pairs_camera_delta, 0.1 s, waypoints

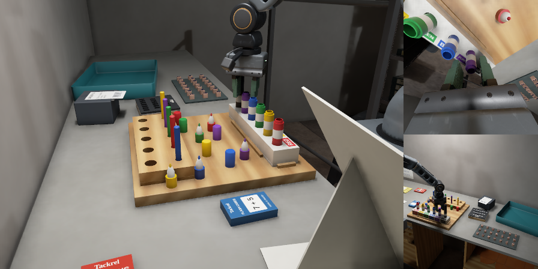R 116 -112 869, 2 91 42, -93 -14 35, 36. Base. Camera 386, -2 -91 -42

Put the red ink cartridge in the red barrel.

position x=-17 y=-49 z=-41 rotation rx=+0.2 ry=+6.8 rz=+3.2 grip=-10 | base forward=+0 left=+0 turn_left=-0.1
